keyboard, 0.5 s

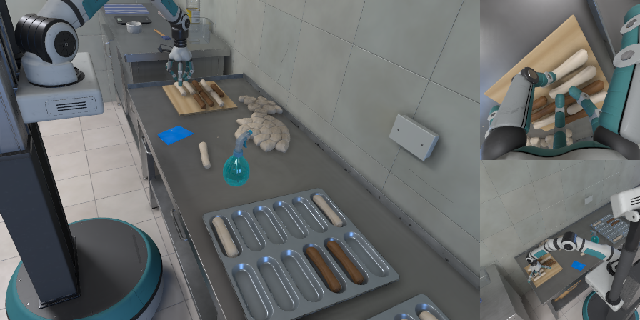R -229 627 1524, 0 100 0, 91 0 41, 32, tips 0 -24 147, 112 -36 129, 14 20 147, -14 20 147, -113 -37 129. Base. Camera 1467, 5 58 81, 100 -8 0

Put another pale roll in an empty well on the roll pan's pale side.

> a1 f42 w2 B 0 1 0.0
